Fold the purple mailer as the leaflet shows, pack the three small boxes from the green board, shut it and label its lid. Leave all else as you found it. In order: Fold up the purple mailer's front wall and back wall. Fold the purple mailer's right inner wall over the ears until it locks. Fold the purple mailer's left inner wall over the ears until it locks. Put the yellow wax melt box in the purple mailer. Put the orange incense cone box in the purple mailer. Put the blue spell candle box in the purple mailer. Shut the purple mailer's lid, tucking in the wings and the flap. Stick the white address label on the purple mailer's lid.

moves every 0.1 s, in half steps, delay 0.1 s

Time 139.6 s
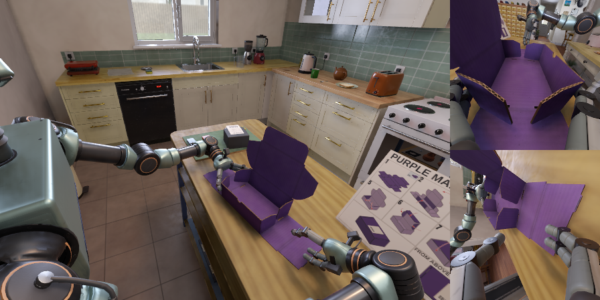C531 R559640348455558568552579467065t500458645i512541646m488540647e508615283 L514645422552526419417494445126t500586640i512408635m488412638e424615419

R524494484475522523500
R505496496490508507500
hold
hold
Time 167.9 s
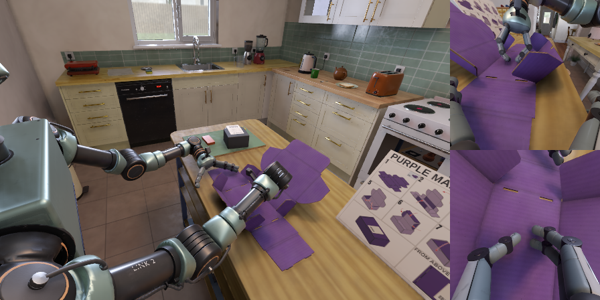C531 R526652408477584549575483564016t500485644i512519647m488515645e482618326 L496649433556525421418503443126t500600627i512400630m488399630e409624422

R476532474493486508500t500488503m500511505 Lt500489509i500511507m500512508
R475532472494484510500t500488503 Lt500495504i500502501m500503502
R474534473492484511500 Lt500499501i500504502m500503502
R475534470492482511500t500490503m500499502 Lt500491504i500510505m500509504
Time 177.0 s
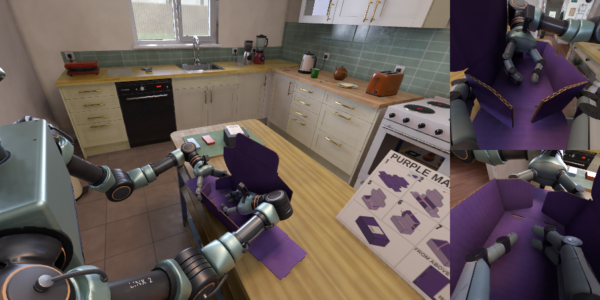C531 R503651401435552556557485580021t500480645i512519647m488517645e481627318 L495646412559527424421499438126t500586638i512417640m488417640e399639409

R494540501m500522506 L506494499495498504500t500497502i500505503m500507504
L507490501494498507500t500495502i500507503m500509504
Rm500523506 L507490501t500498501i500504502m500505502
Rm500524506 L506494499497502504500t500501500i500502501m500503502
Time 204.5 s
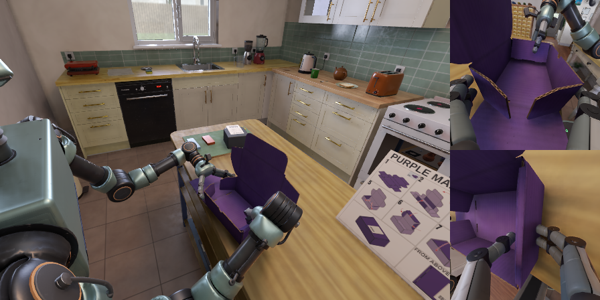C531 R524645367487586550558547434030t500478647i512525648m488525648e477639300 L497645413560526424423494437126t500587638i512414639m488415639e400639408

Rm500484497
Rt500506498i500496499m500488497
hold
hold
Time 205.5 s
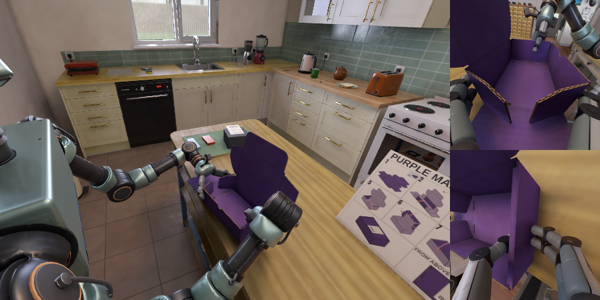C531 R524645367487586550558547434020t500480647i512518647m488517648e477639300 L497645413560526424423494437126t500587638i512413639m488415639e399639408

R497500499500500500500t500517493i500492497m500487495 Li500502502
R497500499499502498500t500529486i500482492m500477490
R497500499498502496500t500537478i500475487m500470484 Lt500500501
Rt500535479 Li500503501
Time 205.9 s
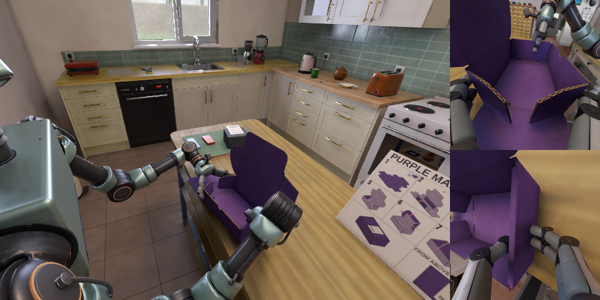C531 R524645367488586550558547433016t500483646i512516646m488516648e477639300 L497645413560526424423494437126t500587638i512413639m488415639e399639408

Rt500531481i500476488m500470485
Rt500526484m500473486 Li500501500
Li500499499
Lt500498501i500498499m500499500
hold
Lt500498500
R499498498500500500500 Lt500499500
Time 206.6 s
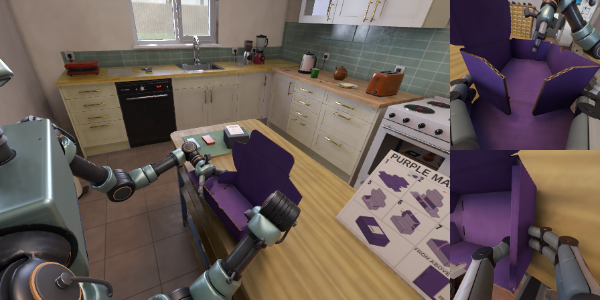C531 R524646367489587549558546432005t500490643i512512645m488512646e476639301 L497645413560526424423494437126t500587638i512414639m488413639e400639408

L498496496
L498496496500498500500m500501500
R497498499502498499500
Rt500525485i500477489
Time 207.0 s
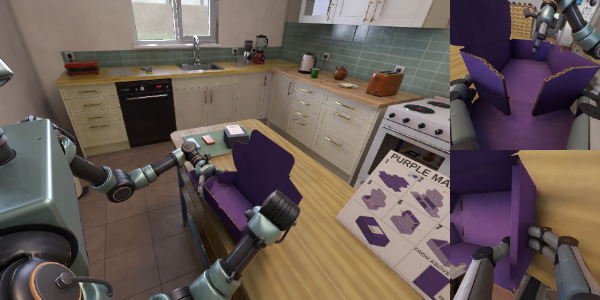C531 R524646367489587549558545432005t500490643i512512645m488512646e476639301 L497645413560526425423494436126t500586638i512414639m488414639e399639408

Lt500501500
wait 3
L497496499
Lt500499500
hold
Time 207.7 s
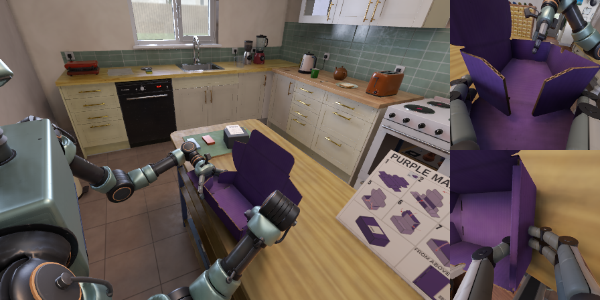C531 R524646367489587549559545433005t500490643i512512645m488512646e476639301 L497645413560526425423494436126t500588638i512414639m488414639e399639408

hold
hold
R510498511498500501500t500523487i500479489m500475487 L511500508
R521498521496500500500t500520490i500481491m500477489 L522504518
R526498527496500500500t500518491i500483492m500479490 L528508526
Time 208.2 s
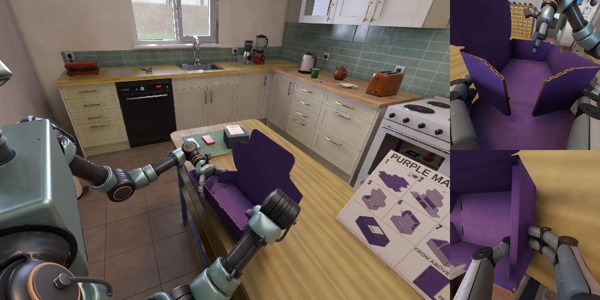C531 R526646368489587548559544432005t500490643i512512645m488512646e476639302 L499645414561526425423494436126t500587638i512414639m488414639e400639409

R525500526495502498500t500516492i500484493m500480491 L528508526
R525498526495502498500t500516493i500486494m500482492 L527506525
R525498526t500515493i500487494m500483492 L527506525500502500500
R525498524497500499500t500515493m500484493 L527506525
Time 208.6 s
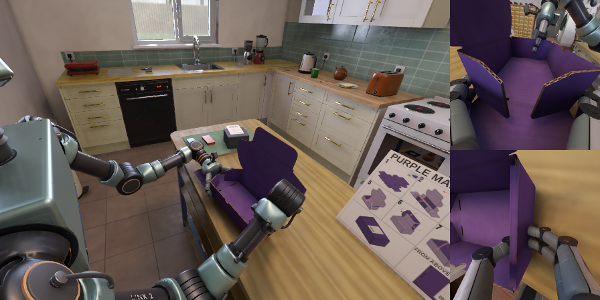C531 R531646374490589544558541430006t500488644i512511645m488511646e480634308 L505647420560526424423494437126t500587638i512413639m488414639e407633412

R525498524495502498500t500515493i500488495 L527506525i500501500
R525498526495502498500t500514493i500489495m500485493 L527508525t500500501
R523498525495500498500 L525506524
R513498514 L515502513
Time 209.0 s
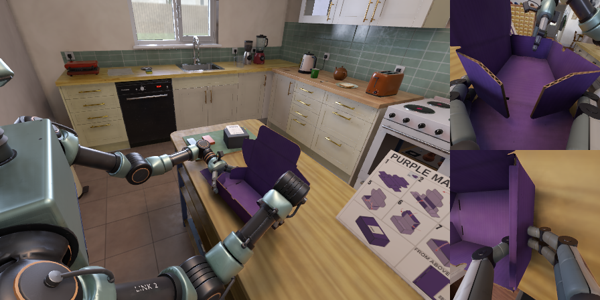C531 R537646379491591541558538428006t500488644i512511644m488511646e483628313 L511649425559526424422494437126t500588638i512414639m488414639e415625417

Rt500514494m500486494
Lt500498501
Li500501501
Lt500501499i500497499m500497498
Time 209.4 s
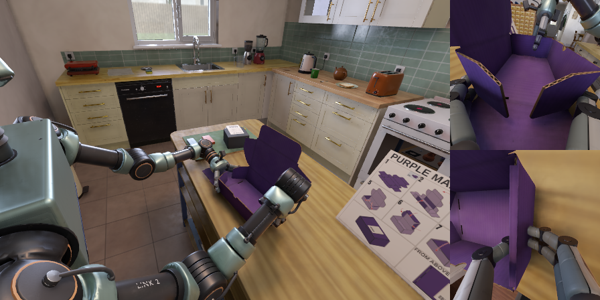C531 R538646381492591540559537428006t500488645i512511644m488511646e485626315 L512649427559526424422494437126t500588638i512414639m488414639e418621419

R498496501 L498498501t500505495i500494496m500494496
R497496504503502501500 L495494503t500506494i500494495
R497496504 L490488511502500499500t500504496i500497497
R496496502 L483480521503500496500t500501499
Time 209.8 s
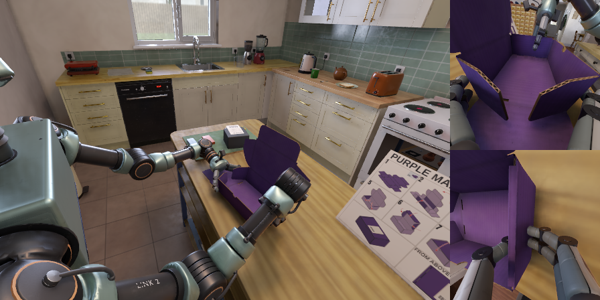C531 R538646381492591541558538428006t500488645i512511644m488510645e485626315 L512649427560526424422494437126t500592633i512408635m488409636e418621419

R498496501501500502500 L474470534503500496500
R497498499 L466462545503498496500
L464456550504498494500
L464456550504500494500
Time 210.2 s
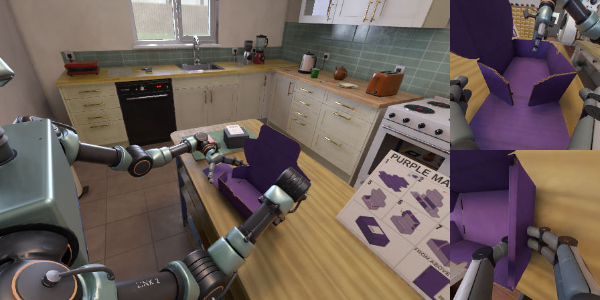C531 R538646382491591541558538428006t500488645i512511644m488510645e485626315 L507643436561526425423497436126t500593633i512408635m488408635e415620423

R499498498502500499500 L477468531
L491488509
L498498496
hold
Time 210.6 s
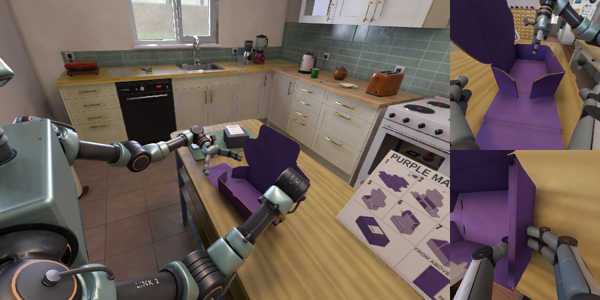C531 R538646382491591541558538428006t500488645i512511644m488510645e485626315 L503638442561526425423500437126t500593633i512408635m488408635e413618427

hold
hold
R498498496
R500498496 L497498495
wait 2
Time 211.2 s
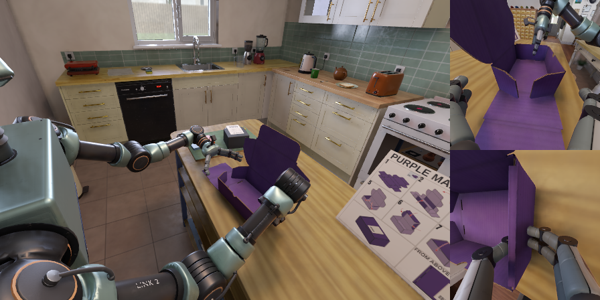C531 R538646382491591541558538428006t500488645i512511644m488510646e485626315 L503638441561526425423500437126t500593633i512408635m488408635e412618427

hold
L477470489t500494505i500508506m500509506
R499500498t500515493i500490496 L457446479t500491508i500512509m500513509
L468446456500504500500t500490507i500512508m500513508
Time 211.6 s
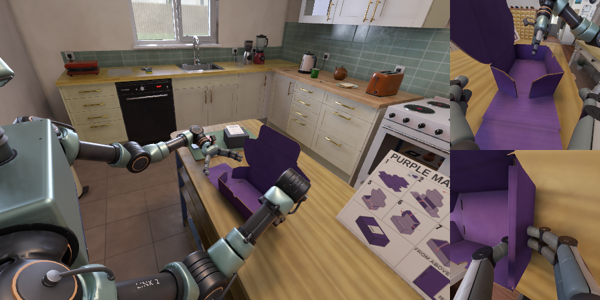C531 R538646382491591541558538428006t500488645i512511644m488510646e485626315 L502637441561526425423500437126t500591634i512409636m488410636e411620426

R496500497 L507466430499506498500t500488508i500513508m500512507
L544482415497506499500t500487506i500513505m500512504
L563490413497504499500t500489504i500512503m500511503
L568490415496504502500t500492501i500511501m500511501
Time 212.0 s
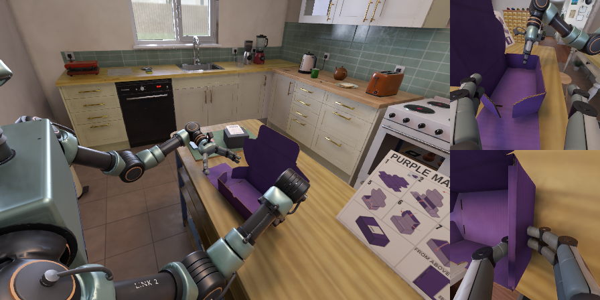C531 R538646381492591541558538428006t500488645i512511644m488510646e485627315 L501629428559525423421500439126t500577644i512425646m488426646e408627421

L564490421495502504500t500496500i500512500m500512500
L561486424493500508500t500496500i500511500m500511500
R497500499 L556486427492498511500t500491500i500510500m500510500
L555486429493498512500t500490500i500504500m500504500
